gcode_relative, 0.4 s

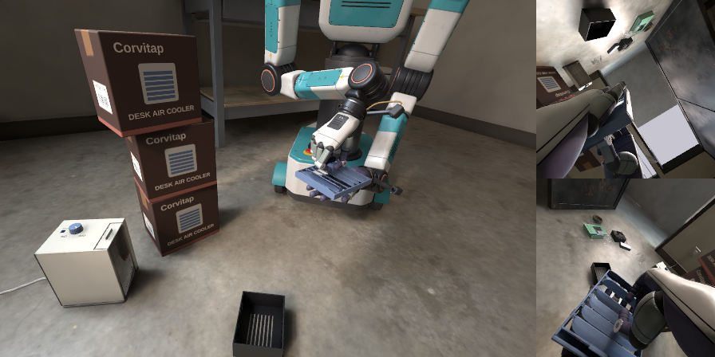R 355 -15 299, -3 4 -100, 77 -64 -5, 0, tips 18 34 104, 19 61 104, 6 37 87, -9 31 79, -18 33 70. L 366 19 332, 47 -21 86, -62 62 49, 26, tips 55 -104 74, 27 -140 93, 4 -151 96, -18 -143 91, -40 -120 81. Camera 919 -44 575, -85 -19 -49, -24 97 5

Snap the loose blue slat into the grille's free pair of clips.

T1 G91 G1 X0.0 Y-0.2 Z-5.3
T2 G91 G1 X0.0 Y0.0 Z0.0 A0.0 B0.0 C0.0 S26.9
